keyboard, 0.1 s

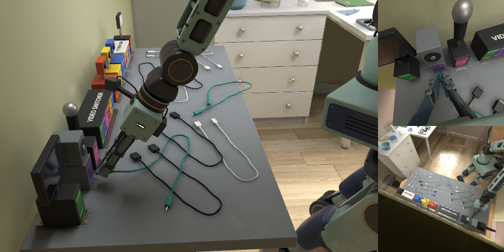R -187 463 612, -58 81 -3, -3 1 100, 10. Base. Camera 1313, -1 51 86, 100 2 0

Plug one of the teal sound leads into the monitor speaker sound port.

> a4 s1 x10
